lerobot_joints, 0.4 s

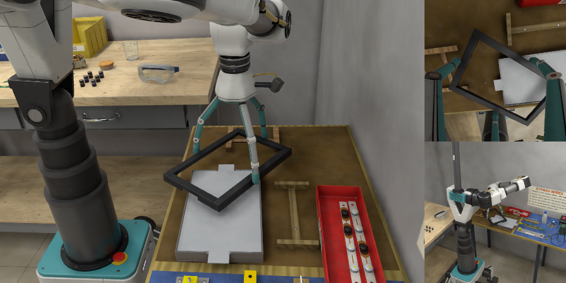R joints 103 33 -117 109 -92 66 23, 443 -63 759, 0 1 -100, -61 -79 -1, 175, tips 0 -96 198, 83 48 199, -83 48 198. Torso joints 281. Camera 483 -774 1234, -12 84 -52, 99 9 -7
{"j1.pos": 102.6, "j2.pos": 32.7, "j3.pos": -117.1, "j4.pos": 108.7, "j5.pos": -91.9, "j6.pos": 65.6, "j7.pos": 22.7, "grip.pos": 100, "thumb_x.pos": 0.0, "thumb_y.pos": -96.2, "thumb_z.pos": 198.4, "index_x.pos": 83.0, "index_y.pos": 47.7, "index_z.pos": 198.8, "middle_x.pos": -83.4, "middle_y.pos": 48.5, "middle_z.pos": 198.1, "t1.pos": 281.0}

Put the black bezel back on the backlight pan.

{"j1.pos": 105.9, "j2.pos": 46.0, "j3.pos": -122.0, "j4.pos": 115.7, "j5.pos": -93.5, "j6.pos": 64.8, "j7.pos": -16.2, "grip.pos": 94, "thumb_x.pos": 0.0, "thumb_y.pos": -85.5, "thumb_z.pos": 201.7, "index_x.pos": 66.4, "index_y.pos": 38.8, "index_z.pos": 203.7, "middle_x.pos": -67.6, "middle_y.pos": 40.9, "middle_z.pos": 202.6, "t1.pos": 280.8}
